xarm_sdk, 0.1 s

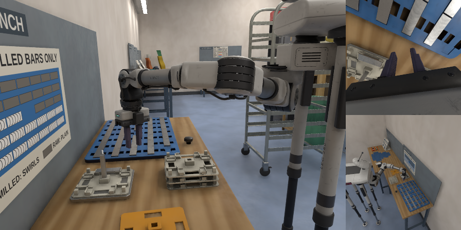R 744 141 74, 1 4 -100, -60 -80 -4, 32. Base. Camera 462 926 377, 17 -95 -24, -99 -17 -3
arm.set_servo_cartesian([744.2, 140.9, 74.3, -177.8, 0.8, -37.1])
arm.set_gripper_position(249)
base.move(0.0, 0.0, 0.0)

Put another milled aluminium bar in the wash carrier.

arm.set_servo_cartesian([734.3, 118.4, 70.3, -178.5, 0.6, -46.6])
